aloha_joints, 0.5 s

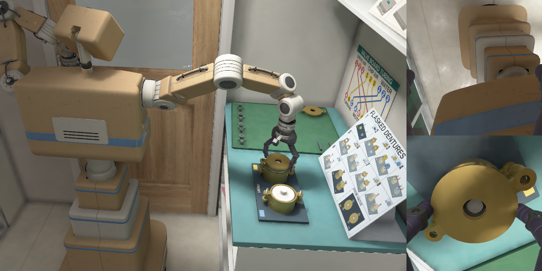R joints 37 136 -89 77 -57 45 -11, -70 -723 96, -1 1 -100, 56 83 0, 84, tips 0 -51 146, 0 50 147. L joints 139 19 -80 140 -65 46 -45, 185 129 172, 0 0 -100, 0 -100 0, 126, tips 0 75 146, 0 -74 147. Torso joints 432. Base. Camera -1091 -469 895, 82 3 -57, 6 -100 4
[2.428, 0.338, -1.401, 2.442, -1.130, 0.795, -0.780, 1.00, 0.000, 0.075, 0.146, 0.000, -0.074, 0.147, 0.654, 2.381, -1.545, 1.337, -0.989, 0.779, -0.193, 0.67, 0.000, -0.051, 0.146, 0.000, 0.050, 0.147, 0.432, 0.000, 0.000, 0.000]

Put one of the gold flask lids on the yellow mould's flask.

[2.428, 0.337, -1.401, 2.442, -1.130, 0.795, -0.780, 1.00, 0.000, 0.075, 0.146, 0.000, -0.074, 0.147, 0.695, 2.355, -1.576, 1.346, -0.974, 0.737, -0.174, 0.55, 0.000, -0.031, 0.145, 0.000, 0.022, 0.143, 0.432, 0.000, 0.000, 0.000]
